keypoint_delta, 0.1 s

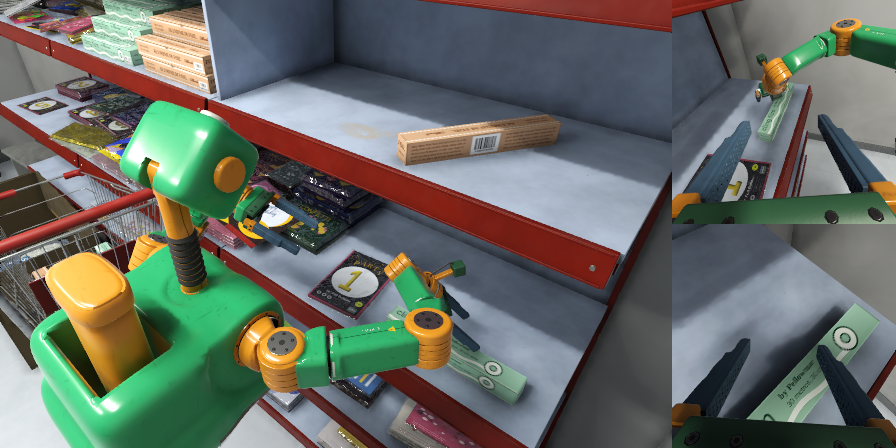R 274 755 657, 67 74 -2, 0 -2 -100, 80. L -74 550 727, 86 38 -34, -37 0 -93, 80. Camera 820, -1 58 81, 100 1 0

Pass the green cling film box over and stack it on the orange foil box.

R498490507507506475476506478 L500500500500500500500500500
